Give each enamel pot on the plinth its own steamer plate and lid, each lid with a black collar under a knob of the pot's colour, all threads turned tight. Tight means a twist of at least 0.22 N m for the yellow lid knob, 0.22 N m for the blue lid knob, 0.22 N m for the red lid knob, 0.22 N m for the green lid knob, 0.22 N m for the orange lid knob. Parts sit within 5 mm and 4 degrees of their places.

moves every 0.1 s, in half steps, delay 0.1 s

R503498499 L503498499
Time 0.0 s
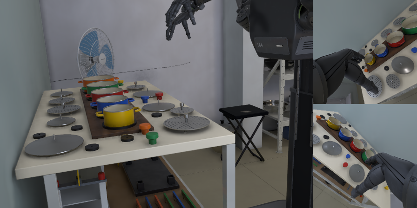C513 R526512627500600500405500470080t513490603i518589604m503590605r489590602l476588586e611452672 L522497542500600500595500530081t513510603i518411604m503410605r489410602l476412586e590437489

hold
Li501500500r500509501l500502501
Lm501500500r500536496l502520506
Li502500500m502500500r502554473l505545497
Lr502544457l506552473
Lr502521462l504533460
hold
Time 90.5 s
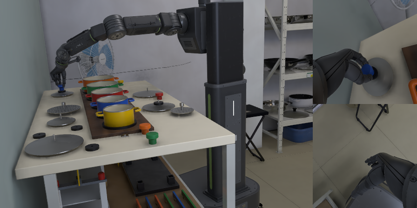C513 R598683774424563487554573542080t513490603i518589604m503590605r489590602l476588586e623569744 L370566665500600499564499423028t513481604i520441605m505439605r492466548l482466543e450498632

L502498501t500501500i500499500m500499500r500501500l500501500
L503498499500496500500i500498500r500501501l500501500
L503498499500458500500t500501500i500498500m500498500
L503498499500428500500t500501500i500498500m500497500
L501496498500410500500t500505500i500495500m500495500l500500501
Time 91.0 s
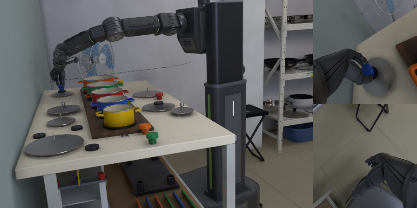C513 R597683774424564487554573542080t513490603i518589604m503590605r489590602l476588586e623569744 L369567665501600499563499422033t513483604i520439605m505437605r492466548l482466543e450498633

L501494503501404503500m500495500r500500502l500500502
L501494504503402503500m500498500r500499504
L501494504502402505500r500500504l501501505
L500494500501396504500
L497494497501386504500r500500502
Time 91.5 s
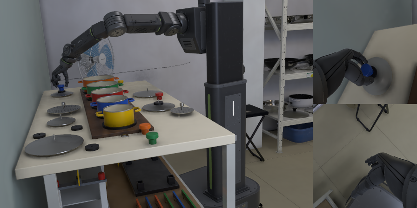C513 R598683774424564487554573542080t513490603i518589604m503590605r489590602l476588586e623569744 L370567665502600499598498480042t513488604i520434605m505433605r492466552l482467547e453493628

L497494497501376504500r500500502
L497494497499374504500t500498500i499502500m500501500r500500503l500500501
L501496498499382504500t500495500i499505500m500507500
L504496499497398501500m500509500
L507498498497428501500t500496500i500504500m500504500
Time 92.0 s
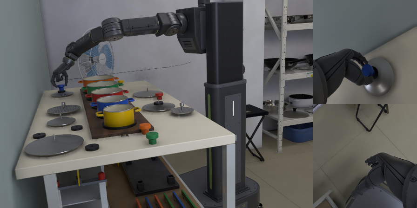C513 R597683774424564487554573542080t513490603i518589604m503590605r489590602l476588586e623569744 L369566665500600501580499559036t513485604i520437605m505437605r492466556l482467550e449499635

Lt500496500i500504500m500499500
Lt500499500i501500500m500501500
Lt501490498i500504499m500506498r500500498l500500499
Lt502481495i499509498m499511497l500500498
Lt502478493i498511497m499512496r500500497l501500498
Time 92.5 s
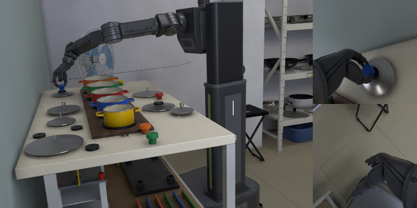C513 R598683774424564487554573542080t513490603i518589604m503590605r489590602l476588586e623569744 L369566665500600500564500577030t513482604i520440605m505440605r492466555l482467549e446503641

Lt501485497i499507499m500508498l501500498
L503498499500510500500t501484496i499508498m500509497r500500498l501500498
L503500499500534500500r500500498l500500498
L501502498501562498500r500500498l500500498
L501504498501590498500t500482495i499509498r500500498l500500498
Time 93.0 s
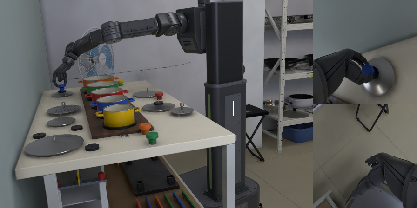C513 R598683774424564487554573542080t513490603i518589604m503590605r489590602l476588586e623569744 L369566665500600500572500570028t513482604i520441605m505441605r492466552l483467546e447502640

L500504500503610499500t500480494i499510498m500510497r499500498
L502506501502620501500t501477494i499511498m500511497r499500498l500499498
L502508501502622501500t501476493m500512497r500499498e521472459
L502508501502614501500i499511497e514486473
L501510503502606501500i498512497r500499499l500499499e507502486
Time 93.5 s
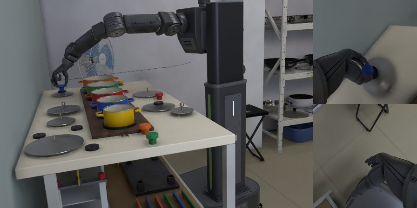C513 R598683774424563487553573542080t513490603i518589604m503590605r489590602l476588586e623569744 L369566665501600500600499498028t513481604i520441605m505440605r492466549l482466544e452494630

L499510502500598500500
L499510502500596500500
L499508502502596501500
L501506503502592501500m500512496r500499499l500499500
L501504503504584501500t501483496i499509498m500509498
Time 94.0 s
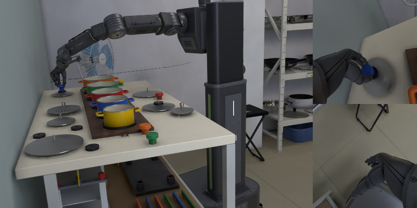C513 R598683774424563487553573542080t513490603i518589604m503590605r489590602l476588586e623569744 L370566665501600499571499429028t513481604i519441605m505441605r492465548l482465543e451497631

L501500503504560501500t500495499i500502499m500503499r499500500l500501500
L502498501502530501500t500501500i500499500m500499500r500501501l500501500
L502498501500488500500i500498500m500498500
L503498499500452500500t499501500i500498500m500497500
L503498499500424500500t499501500i500497500m500497500
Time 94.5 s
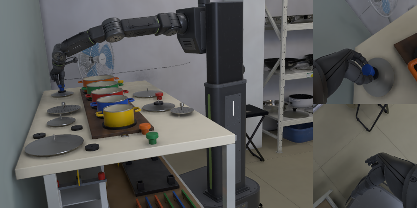C513 R597683774424564487554573542080t513490603i518589604m503590605r489590602l476588586e623569744 L369567665501600499560499420033t513484604i520439605m504439605r492465548l481466543e450498633

L504496501500412500500t500505500i500495500m500495500r500500501l501500501
L503494503501406503500t500504500i500494500r500500502l501501503
L501494504501404503500i500497500m501497500r500501505l501502503
L499494502501402503500l500501504
L498494499501394504500r500500502l500500503
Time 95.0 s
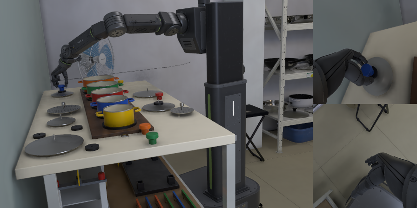C513 R598683774424564487554573542080t513490603i518589604m503590605r489590602l476588586e623569744 L370567665502600499594498467042t512488604i520433605m505434605r492466551l482467546e453493628

L497494497500384506500r500500502l500500502
L497494497500376506500
L499494497498374506500t500497500i500502500m500502500r500500503l500500502
L503496499499384504500t500495500i500504500m500504500r500500502
L504496499497400501500t500495500i500504500m500504500
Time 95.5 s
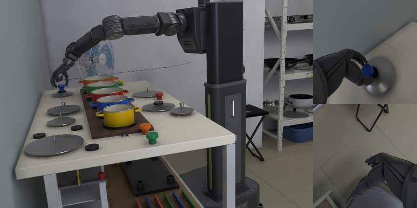C513 R598683774424564487554573542080t513490603i518589604m503590605r489590602l476588586e623569744 L369566665500600501588499548040t512487604i520434605m505434605r492466555l482467549e450497633

L507498498498432499500t500496500i500504500m500504500
Lt500496500i500504500m500504500
Lt500496500i500504500m500500501
Lt500501500i500504500m500499500
L504498499500498500500t500496499i500501500m500503499
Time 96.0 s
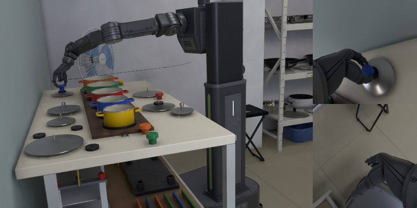C513 R598683774424564487554573542080t513490603i518589604m503590605r489590602l476588586e623569744 L370566665500600500564500577031t512483605i520440605m506438606r492466556l482467550e446503641

Lt501486497i499505499m500508498r500500498l501500499
Lt502481495i499507498m499509497l501500498
Lr500500497
L503500499500512500500t502482495i499509498m500509497l501500498
L501500498500536500500m500510497r500500498l500500498
L501502498500566500500t501482495r500500498l500500498
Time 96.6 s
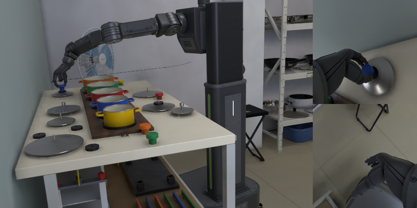C513 R598683774424564487554573542080t513490603i518589604m503590605r489590602l476588586e623569744 L370566665500600500566500575028t513481604i520440605m505439605r492466553l483467547e446503641

L501504498500594500500t500480494i499510498r500500498l500500498
L500504500500612500500t500477493i499511497m500511496r500500498
L502506501500622500500t501476492i499512497m500512496r500500498l500499498e525458447
L502508501500620500500r500500498
L502508501503612499500
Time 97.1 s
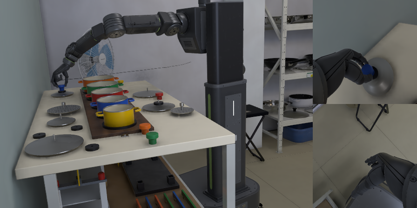C513 R598683774424563487553573542080t513490603i518589604m503590605r489590602l476588586e623569744 L370566665501600499599499514028t513481604i520441605m505440605r492467550l482467545e451495631

L502510501502604501500r500499498l500499499
L500510500502598501500
L500508500501596503500
L499508502502596501500
L501506504502592501500t501477493r499499499
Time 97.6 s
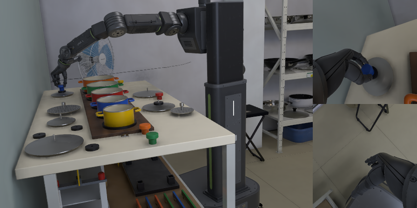C513 R598683774424563487553573542080t513490603i518589604m503590605r489590602l476588586e623569744 L370567665501600499583499444027t513480604i520441605m505439604r492466548l482465543e452494628

L501502503502582501500t500484496i499508498m500508498
L501498503502558501500t500496500i500502500m500502500r500500501
L501496503502526501500t500501500i500499500m500499500r501501500
L502498501502484501500i500498500m500498500
L503498499500448500500t500501499i500497500m500497500
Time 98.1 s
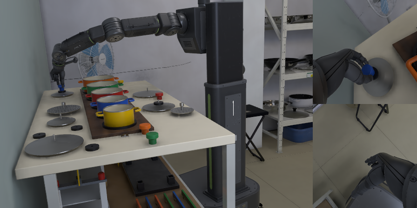C513 R597683774424564487554573542080t513490603i518589604m503590605r489590602l476588586e623569744 L370566665500600499552499415031t513483604i520440605m505439605r492466548l482465543e449499634

L503498499500422500500t500501500i500497500m500497500
L502496501499410502500t500505500i500495500m500495500r500500502l500500501
L501494503501406503500i500495500r499499504l500501503
L501494504503406503500i500497500r499500504
L499494502503404503500m501500500l501502503
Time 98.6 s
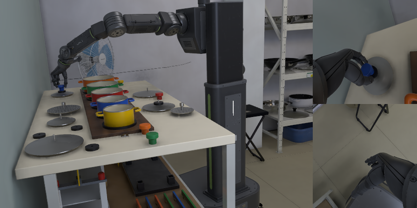C513 R598683774424564487554573542080t513490603i518589604m503590605r489590602l476588586e623569744 L370567665502600498590498456041t513487604i520434605m505433605r492466550l482466545e453493628

L498494499501394504500r500500502l501502503
L499494497501382504500r500500502
L497494497498376506500m500500501
L499494496498374506500t500497501i500502501m500502501r500500503l500499502
L501496496499386504500t500495500i500505500m500508500
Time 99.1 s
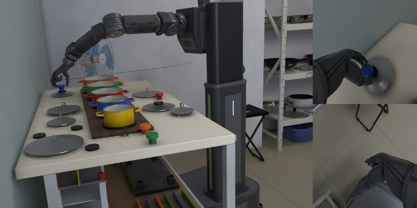C513 R598683774424564487554573542080t513490603i518589604m503590605r489590602l476588586e623569744 L369566665501600500591499541042t513488604i520434605m505433605r492466554l483468549e450496633

L505498498499402502500t500495500m500505500
L506498500498436499500t500495500i500505500m500505500
L508498501498466499500t500496500i500504500m500504500
Lt500501500i500504500m500501500
L504498499t501492498i499503499m500504498r500500499l500500499
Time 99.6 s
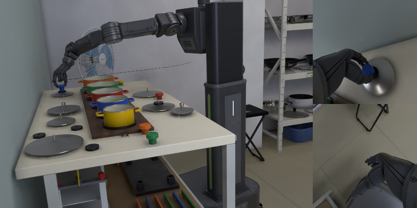C513 R597683774424564487554573542080t513490603i518589604m503590605r489590602l476588586e623569744 L370566665500600500565500576031t512483605i520440605m506439606r492466555l482467550e447503641

Lt502482496i499506499m499508497r500500497l500500498
Lt503473492i498510498m499512496
Lt502476492i499511497l501500498
Lt502475492i498513496m500514495r500500498l501500498
L503498499500506500500r500500498
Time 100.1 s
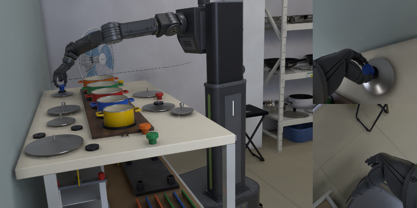C513 R598683774424564487554573542080t513490603i518589604m503590605r489590602l476588586e623569744 L370566665500600500564500577028t513481604i520440605m505440605r492466552l483467547e446503641

L501500498500528500500i498513497r500500498l500500498
L501502498500556500500t500483495i499508498m500510497r500500498l500500498
L501502498503586499500r500500498
L501504498501608498500t500480495i499510498m500511497r500500498l500500498
L502506501501620498500t501477493i499511497r500499498l500499498
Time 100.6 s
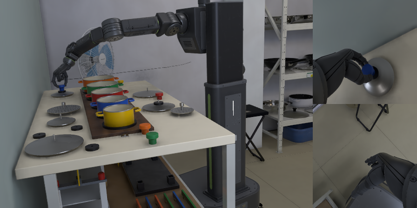C513 R598683774424563487554573542080t513490603i518589604m503590605r489590602l476588586e623569744 L369566665501600500590500544028t513482604i520441605m505440605r492466549l482467545e449497634

L502508501500622500500t501475492i499512497m500512496
L502508501502614501500
L500508500502604501500r499499499l500499499
L500510500502596501500m499513496
L500510500502592501500
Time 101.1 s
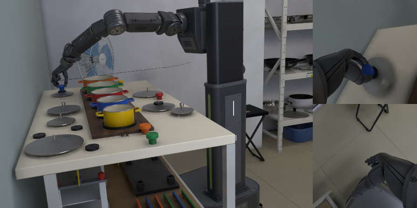C513 R598683774424563487553573542080t513490603i518589604m503590605r489590602l476588586e623569744 L370566665501600499594498466028t512481604i520441605m505440605r491465547l482465543e452492629

L499508502502592501500
L499508504502592501500
L501504504502588501500t501478494i499511498m500512497r500499500
L501502504504570501500t500490498i499505499m500505499
L501498503504544501500t499500500i500499500m500499500r500501500
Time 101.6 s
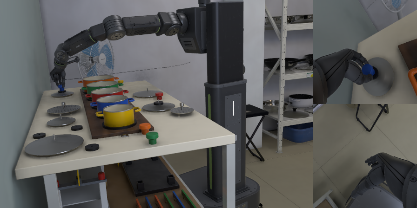C513 R598683774424563487554573542080t513490603i518589604m503590605r489590602l476588586e623569744 L370566665501600499557499418028t513482604i520441605m504441605r491464547l482465543e449499634

L504498501502504501500t500501500r500501500
L504498499500464500500i500498500m500497500
L505498498498434499500t500501500i500497500m500497500
L503496499500416500500t500503500i500496500m500496500
L502496501499408502500t500505500i500494500m500495500r500500503l500501501
